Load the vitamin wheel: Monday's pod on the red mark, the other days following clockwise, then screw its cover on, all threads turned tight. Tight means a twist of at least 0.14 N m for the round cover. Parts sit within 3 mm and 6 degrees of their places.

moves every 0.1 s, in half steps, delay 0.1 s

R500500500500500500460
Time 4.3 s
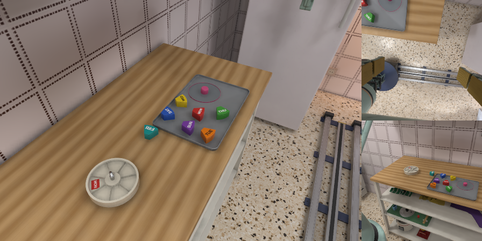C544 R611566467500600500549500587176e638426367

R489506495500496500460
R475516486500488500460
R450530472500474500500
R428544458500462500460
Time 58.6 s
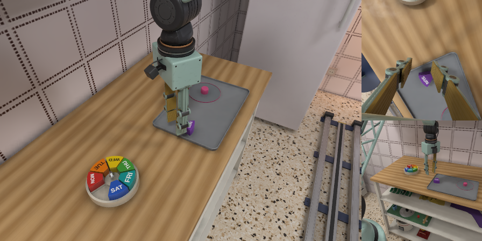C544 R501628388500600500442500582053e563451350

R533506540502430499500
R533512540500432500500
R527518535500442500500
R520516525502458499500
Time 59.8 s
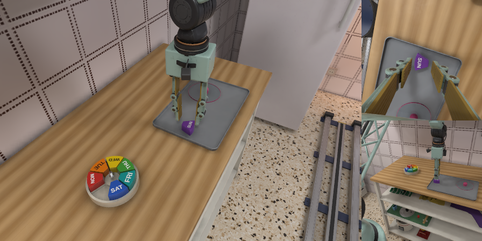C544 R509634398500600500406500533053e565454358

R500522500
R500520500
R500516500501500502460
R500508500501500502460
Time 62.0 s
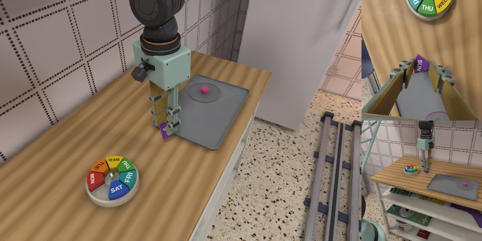C544 R487623375502600501443500582040e556451338

R418500413498564504500
R418502413498564504500
R417500412498564504500
R416502410497566502500
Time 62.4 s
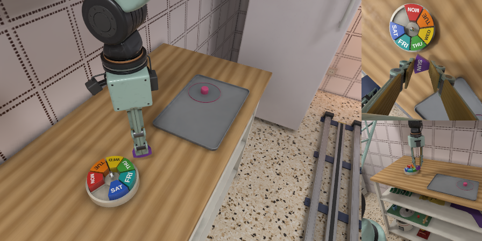C544 R470623356501600501487499599040e547455327

R416504410498566504500
R424506421498558504500
R445504441500542503500
R466502466498526504500
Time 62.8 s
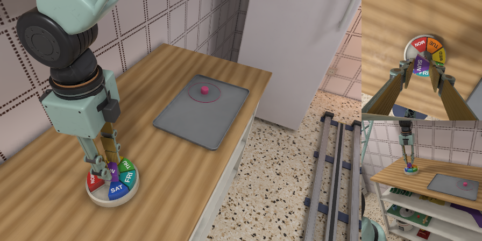C544 R454623339502600501532499595040e538461317

R485500486498512504500
hold
R501502502
R500500500498500501500
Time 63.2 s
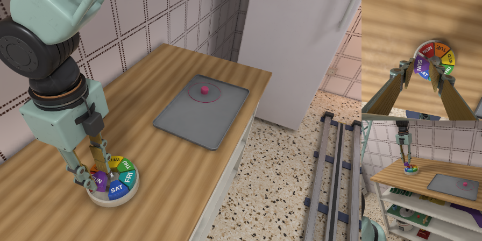C544 R451624336500600500540500592040e538462316

hold
hold
R500510500
R500522500500502500500
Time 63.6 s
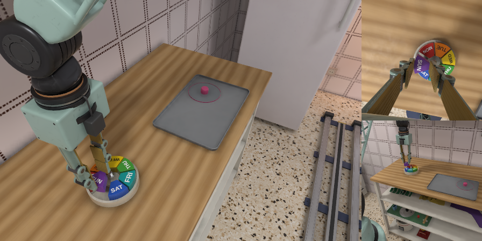C544 R451624335500600500540500592040e538462316

R497530500
R499530498
R500526500
R500522500
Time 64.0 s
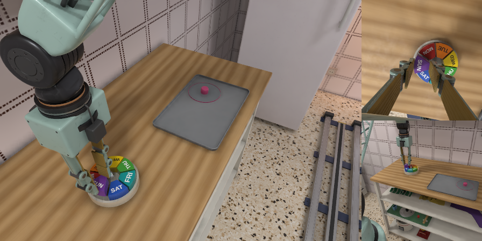C544 R451630335500600500540500591040e535465317

R500516500
R500512500
R500508500
R500508500
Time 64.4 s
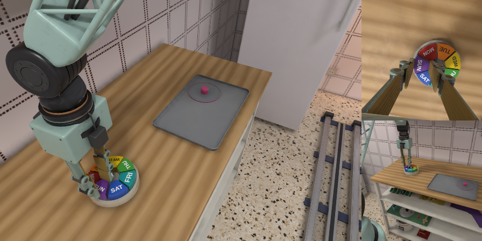C544 R450633335500600500540500591040e534467317

hold
hold
R500502500500500500510
R500502500500500500506
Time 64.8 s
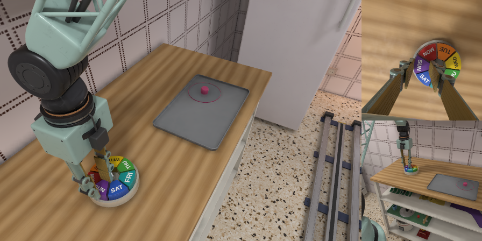C544 R451634335500600500540500591040e534467317

R500500500
hold
R500498500
R500490500
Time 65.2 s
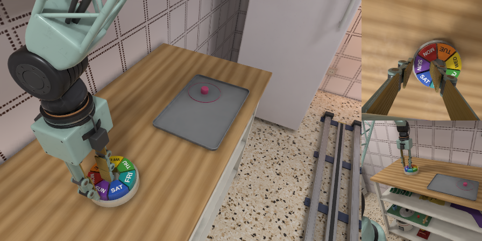C544 R451634335500600500540500591046e534467317

R502480503
R513474518500494500500
R525476539500484500497
R542486566499474498500
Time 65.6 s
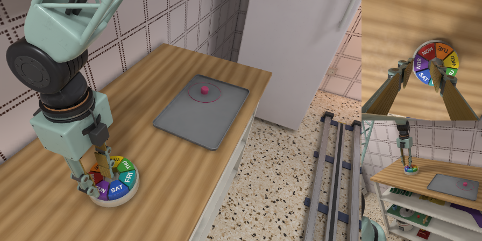C544 R452630338499600500537500593046e537463319

R556494585499468498500
R565500598500464500500
R569500600502462499500
R569498603502460499500
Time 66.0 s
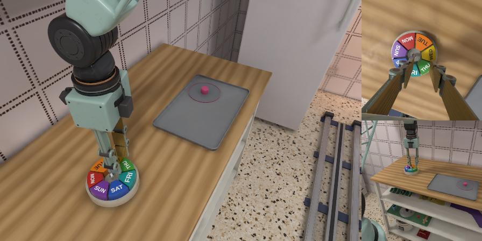C544 R464629356499600499514501599043e544459331

R567500604502460499500
R570500602500460497500
R569500603503460498500
R569500603503462498500
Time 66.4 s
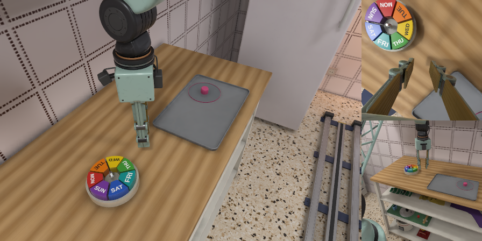C544 R479628378499600499483501599043e553457345

R569500603503462498500
R570500605503462498500
R569500603503460498500
R569498603503460498500
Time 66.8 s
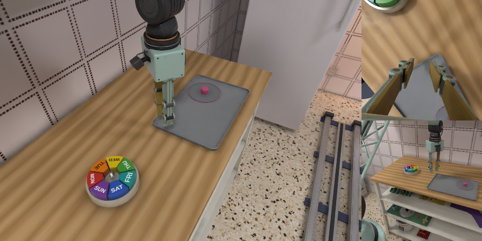C544 R494629400499600499456501590043e561457358

R567500604503460498500
R567500604502462499500
R569500603502462499500
R569502603503462498500
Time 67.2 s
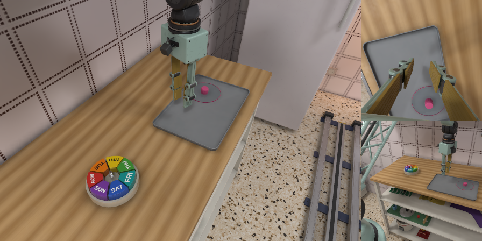C544 R508628422499600498431501573043e570458371

R568506602504460499500
R565514598504462499500
R561520592503466498500
R546522571503474498500
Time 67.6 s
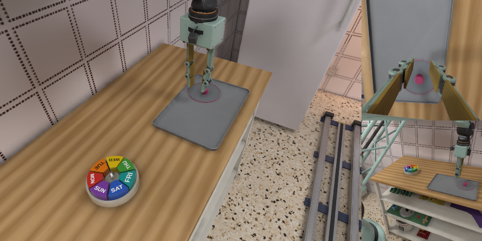C544 R522630444499600499414500550043e578462384

R531518547504482499500
R513510522504492499500
R503502505
hold
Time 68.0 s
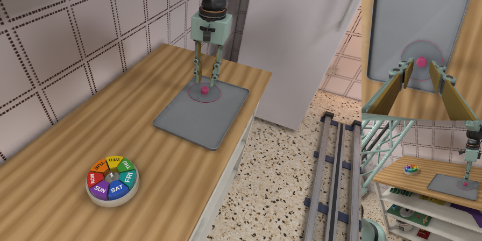C544 R528633452499600499408500540043e580465388

hold
hold
hold
hold
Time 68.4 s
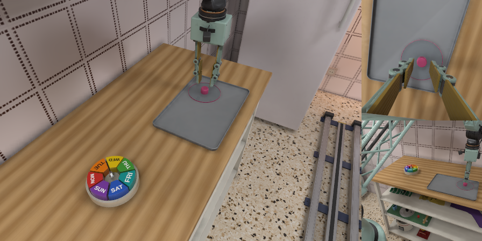C544 R528633452500600500409500540043e580464388

R497500500
hold
hold
hold
R501512502
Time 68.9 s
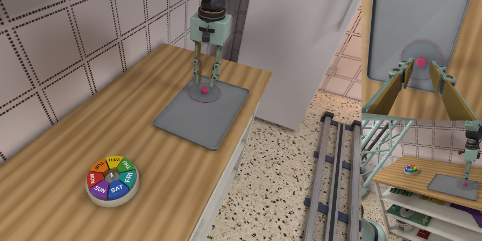C544 R528633452500600500409500540043e580464388

R500526503
R500534503
R501534502
R501526502
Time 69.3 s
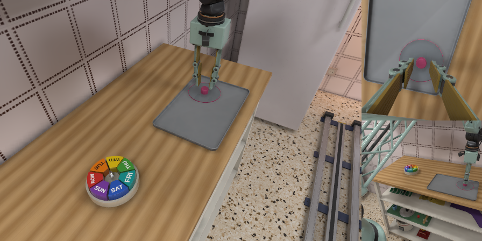C544 R528638452500600500409500540043e578468390

R500520500500500500460
R500510500500500500460
R500506500501500502460
hold
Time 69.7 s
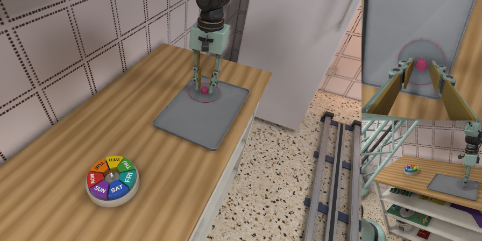C544 R528642453500600500409500540043e577470391

hold
hold
hold
R500500500500500500467
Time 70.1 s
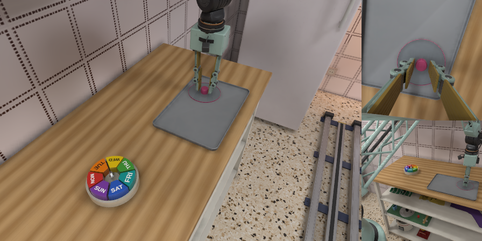C544 R528642453500600500409500540031e577470391

hold
hold
R500488500
R498472497499498498500
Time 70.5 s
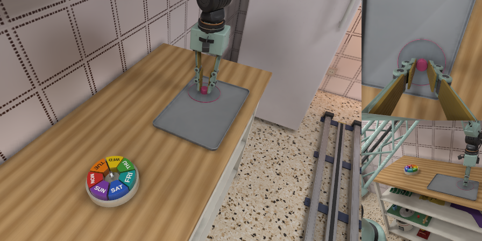C544 R528642453499600500409499540030e578469391

R488450484499494498500
R477438467500488500500
R460438440500476500500
R443446417499468498500
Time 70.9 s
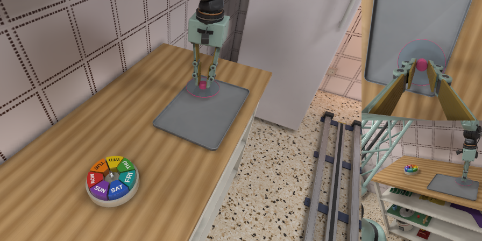C544 R523630446499600501405499531030e578461383

R432468401498462497500
R427484395499460498500
R427496395497458500500
R429498393496458501500
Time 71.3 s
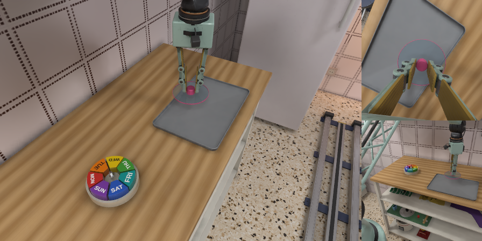C544 R508625424501600501400501502030e570456368

R427500395497460502500
R426502393497460502500
R427500395497460502500
R427500395496458501500
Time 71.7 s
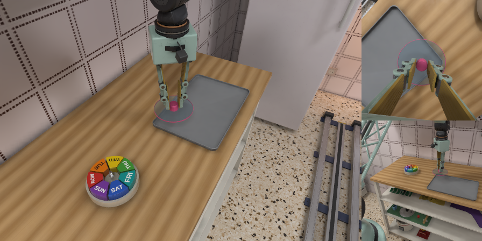C544 R493625401500600501404501472030e561455355

R427500395496458501500
R427502395498460501500
R427502395498460501500
R427500395497460502500
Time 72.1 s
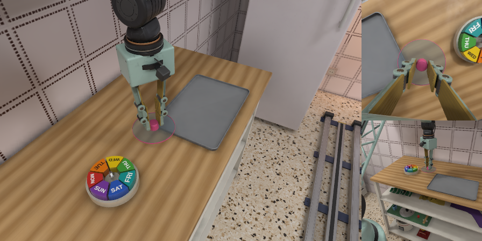C544 R478625379501600501417502445030e551457342

R427500395497460502500
R429500394497460502500
R430502398497460502500
R435504406497462502500
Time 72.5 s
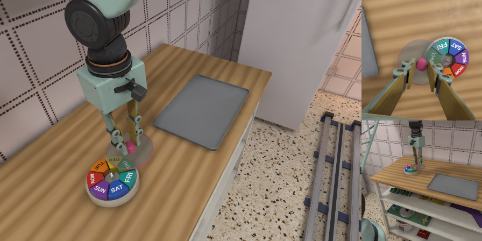C544 R463625356501600501437502423030e543460328

R450504430497472502500
R466502453497482502500
R484502477497492502500
hold
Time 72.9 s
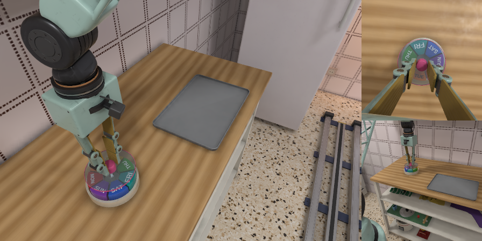C544 R455626345501600501449501414030e539462322

hold
hold
hold
hold
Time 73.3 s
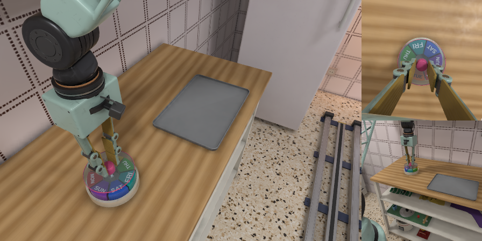C544 R455626345500600500449500414030e539462322

R500504500
R501510502
R501514502
R500516500
R500512500
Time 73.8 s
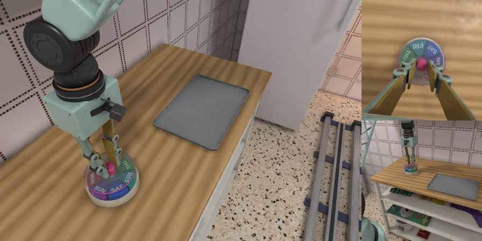C544 R455628345500600500449500414030e538464323

R500510500
hold
hold
R500502500500518500500
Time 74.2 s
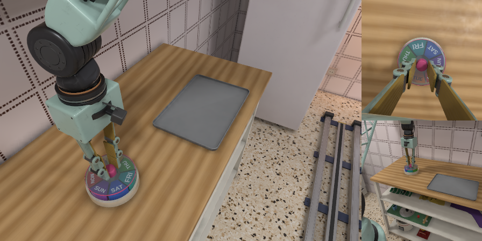C544 R455630345500600500449500414030e538464323

R500502500500540500500
R500502500500560500500
R500502500500572500500
R499502498500580500500
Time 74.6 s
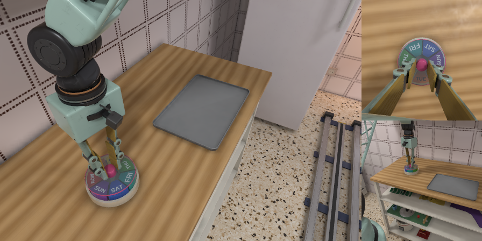C544 R455630345500600500424500435030e538464323

R499502498500582500500
R499502498500582500500
R499502498500580500500
R499502498500582500500
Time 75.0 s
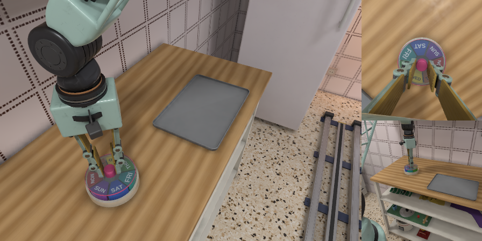C544 R455630345500600500401500489030e538464323

R499502498500582500500
R499502498500580500500
R499502498500580500500
R499502498500582500500
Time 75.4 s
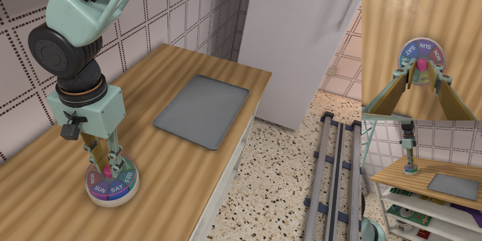C544 R455630345500600500412500548030e538464323

R499502498500582500500
R497502500500582500500
R497502500500580500500
R497502500500580500500
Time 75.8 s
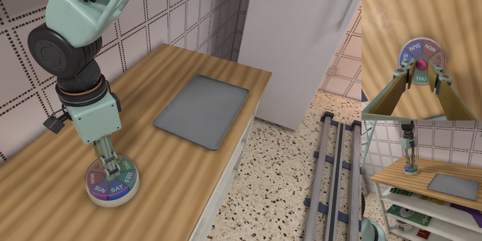C544 R455630345500600500455500589030e537464323

R497502500500580503500
R497502500500582503500
R497502500500582500500
R497502500499582498500
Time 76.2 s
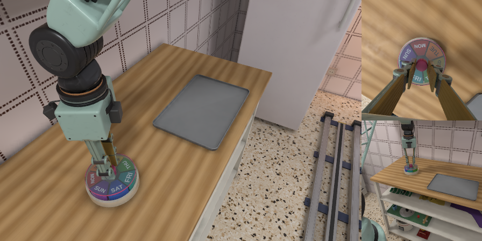C544 R455630345500600500513500599030e538464323

R497502500500580500500
R497502500501580502500
R498502501501582502500
R498502501500582500500
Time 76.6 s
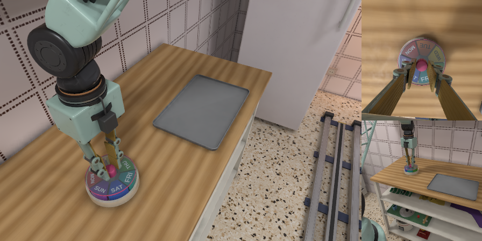C544 R455630345500600500567500574030e538464323

R498502501500580500500
R498502501500580500500
R498502501500580500500
R498502501500582500500
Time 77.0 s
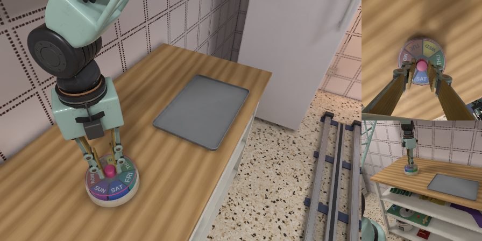C544 R455630345500600500597500523030e537464323

R498502501500582500500
R498502501500582500500
R498502501500580500500
R498502501500580500500
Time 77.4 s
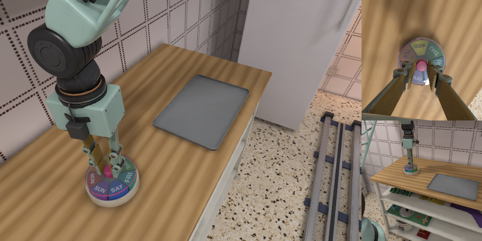C544 R455630345500600500593500464030e537464323

R498502501500582500500
R500502500500580500500
R500502500500580500500
R500502500500582500500
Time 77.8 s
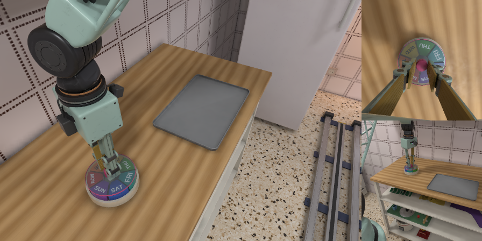C544 R455630345500600500557500418030e537464323

R500502500500578500500
R500502500500566500500
R500502500500550500500
R500502500500528500500
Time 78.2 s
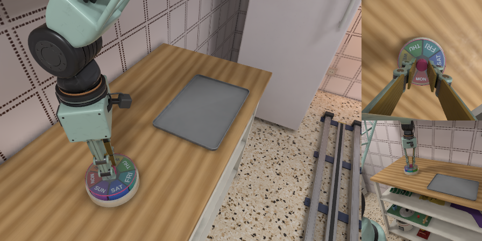C544 R455630345500600500507500400030e537464323

hold
hold
R500502500500500500510
hold
